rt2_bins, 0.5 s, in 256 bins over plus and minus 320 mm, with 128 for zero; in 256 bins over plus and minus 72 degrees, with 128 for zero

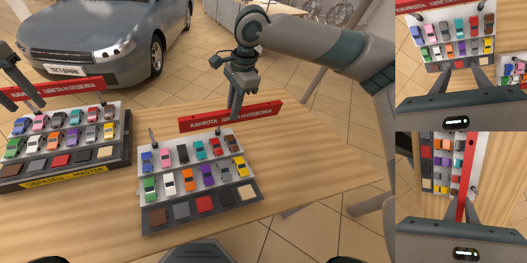R 539 -118 238, -1 0 -100, 97 25 -1, 22. L 504 519 303, 0 0 -100, 26 -97 0, 64. Base. Head 0 48. Camera 134 2 596, 67 0 -75, 0 -100 0

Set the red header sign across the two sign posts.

0 134 177 128 128 128 128 255 128 128 128 128 128 128 128 128 128 128 128 128
